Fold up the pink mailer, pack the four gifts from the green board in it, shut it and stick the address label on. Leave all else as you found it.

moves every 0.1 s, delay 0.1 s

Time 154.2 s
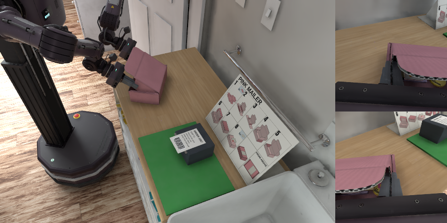C547 R466697470584552486484500401002e418608417 L473697518584552486483500401002e446609585

hold
R499500500500500501540
R499500500500500501540
R499500500501500501540
R499501500501500500540 L499500500500499500500
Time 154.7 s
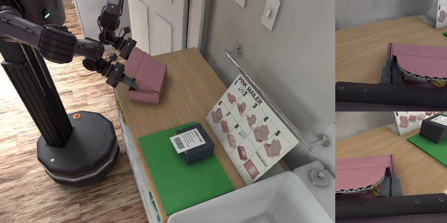C547 R466697470584553486484500401002e418608417 L473697518584553486483500401002e446608585

R499500501500500500540
R500498501500500500540
R499499500500500500540
R499499500500500500540
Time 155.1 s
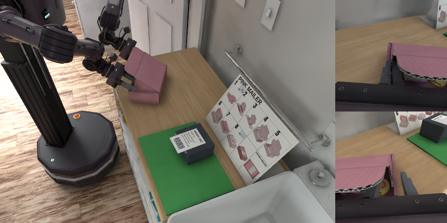C547 R466697470584553486484500401042e418608417 L473697518584552486484500401002e446610585

R499499501500500500540
R499499501500500500534
hold
hold
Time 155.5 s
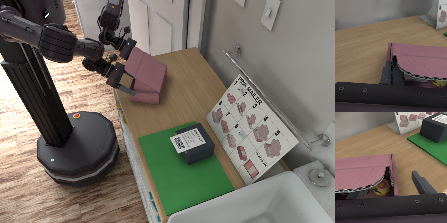C547 R465697470584553487484500401095e418608417 L473697518584553486484500401002e446610585

hold
hold
R490494500
R475485501
R472484495501500502500
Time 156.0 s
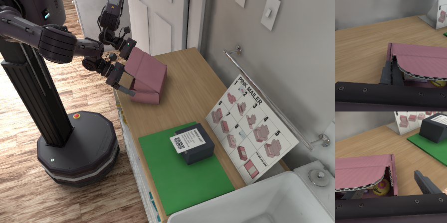C547 R464696470584553486484500401100e417609416 L473697518584553486483500401002e446610585

R483490486503499505500
R492496481505498508500e502427508
R495499478505498509500e490429501
R497498477506498511500e465462472
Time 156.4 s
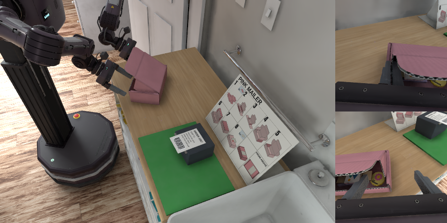C547 R456692465580559491485504401100e412599410 L473697518584553486484500401002e446610586

R502496477511496517500e442487450
R508494481515494521500e439503452 L499500499
R515490491516493522500e459512470
R519489501515493523500e485513488
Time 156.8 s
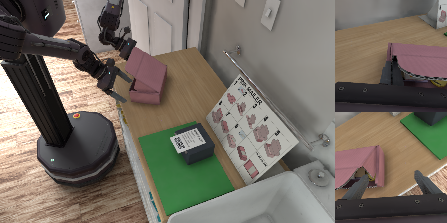C547 R457691456564577505489516402100e392590394 L473697518584553487484501401002e446610586

R520490509514494524500e506513500
R519492516514494523500e522509511
R521495527513495520500
R522499537511496517500
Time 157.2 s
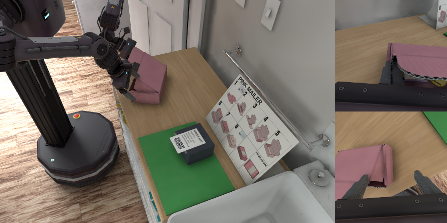C547 R466687458533590529490534407100e391595393 L473697518584553486484501401002e446610586

R521504544510496515500
R516509541508496513500
R509518526505498507500
R503522511502500502500
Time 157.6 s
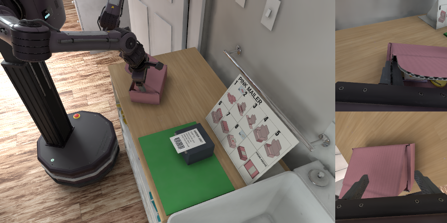C547 R476689475509589544486545412100e409598406 L474697518584553486484501401002e446610586

R499514502
hold
hold
hold
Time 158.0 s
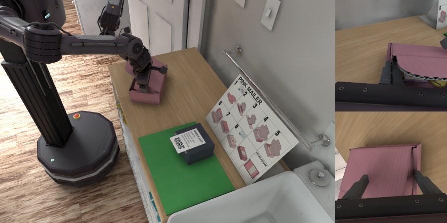C547 R477695478508589546485546413100e412602409 L474697518584552486484500401002e446610586

hold
R501500500
hold
hold
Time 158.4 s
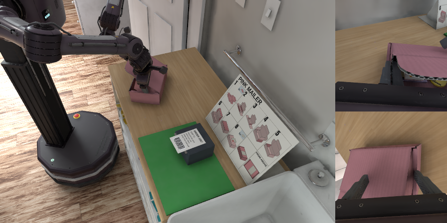C547 R477695478508589545485546413100e412602409 L474697518584552486484500401002e446610585

R499505501500499500500 L499500500500500501515
R500510501 L499500500500500501508
R500513501500499500500
R500515500 L495498501
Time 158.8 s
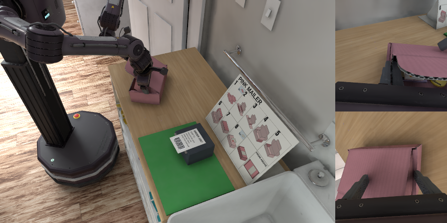C547 R477697478507589545486546412099e413603410 L474697518584553486484501401002e446610585

R500516500 L480489501
L468480501499501501500
L464476493494506506500e486512533
L463476481490512511500e499468513
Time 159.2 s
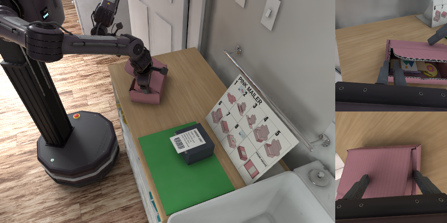C547 R477697478507589544486545412098e413603411 L463692518582555484482498402010e442621595

L462476472488515514500e504444498
L466477468488516515500e500442500
L480477460490515514500e497460500
L495477452491513513500e499479496
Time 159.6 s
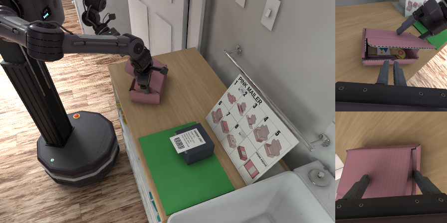C547 R477697478507590544485544412098e414603412 L447681506564564458464477410010e442602597

L505477447491512512500e501487493
L507479450491511511500e502492492
L506485468494507507500
hold
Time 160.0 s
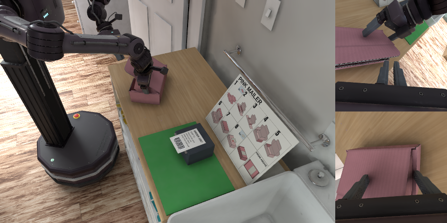C547 R477697478507590544485544411098e414603412 L448673485544567440455459421010e442596594

hold
L501500500
hold
hold
L502501499
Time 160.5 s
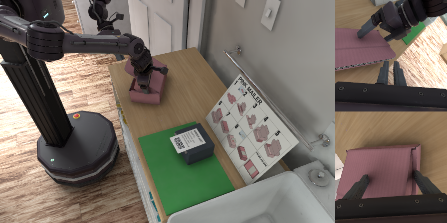C547 R477697478507590544485544411098e414603412 L449672484543567439455458421010e442595594

L503501499
L504502499
hold
hold
